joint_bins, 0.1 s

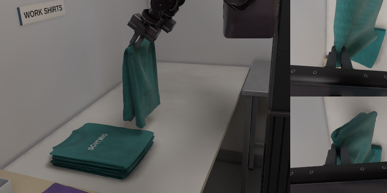R joints 129 0 -111 117 -72 -4 121, 441 19 402, 57 -6 -82, -81 9 -57, 8. L joints 130 62 -122 138 -65 -18 65, 460 201 404, 57 -5 -82, -82 9 -57, 9. Torso joints 900. Base. Camera 55 1358 687, 28 -89 -37, -96 -28 -6

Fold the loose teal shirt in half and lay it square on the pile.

128 128 128 128 128 128 128 9 128 128 128 128 128 128 129 11 128 131 146 128
